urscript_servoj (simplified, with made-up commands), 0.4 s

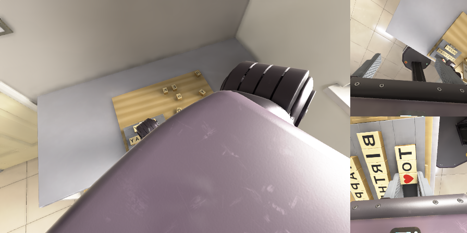R joints -22 11 -29 112 39 -85 109, 304 -143 42, 4 -2 -100, -89 46 -4, 33. L joints 144 14 -140 74 -81 57 130, 545 192 542, 0 0 -100, 0 -100 0, 110. Torso joints 869. Base. Head -50 64. Camera 94 -48 759, 28 -34 -90, -77 -64 0
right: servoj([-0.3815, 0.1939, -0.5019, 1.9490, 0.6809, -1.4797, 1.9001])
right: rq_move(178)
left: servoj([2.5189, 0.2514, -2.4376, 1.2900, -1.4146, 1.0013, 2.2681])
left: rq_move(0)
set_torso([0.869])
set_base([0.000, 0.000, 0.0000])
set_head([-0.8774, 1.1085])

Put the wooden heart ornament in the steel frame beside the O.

right: servoj([-0.3792, 0.1528, -0.4566, 1.9302, 0.6574, -1.5053, 1.8661])
right: rq_move(209)
set_base([0.000, 0.000, -0.0001])
set_head([-0.8750, 1.1088])
